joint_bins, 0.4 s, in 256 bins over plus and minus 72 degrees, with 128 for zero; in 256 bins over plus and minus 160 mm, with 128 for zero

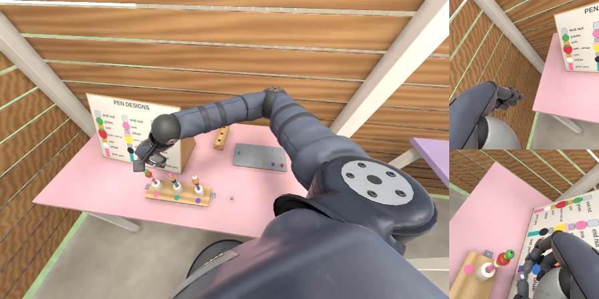R joints 77 32 -85 115 51 -68 51, 485 -1 172, 0 0 -100, 80 61 0, 2, tips 18 34 106, 19 57 108, 7 45 63, -10 43 56, -22 42 51. L joints 102 76 -60 116 87 -98 38, 445 354 442, 0 0 -100, -100 0 0, 96, tips 15 12 123, 21 -106 124, 4 -106 125, -13 -107 122, -28 -104 102. Torso joints 720. Base. Head -34 52. Camera 113 -42 625, 51 -35 -79, -56 -83 0

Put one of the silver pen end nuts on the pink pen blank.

131 117 128 115 133 131 122 1 128 128 128 128 128 128 128 128 128 128 128 128 128 128 128 128 128 128 128 128 128 128 255 128 128 128 128 128 128 128 128 128 128 128 128 128 128 128 128 128 128 128 128 128
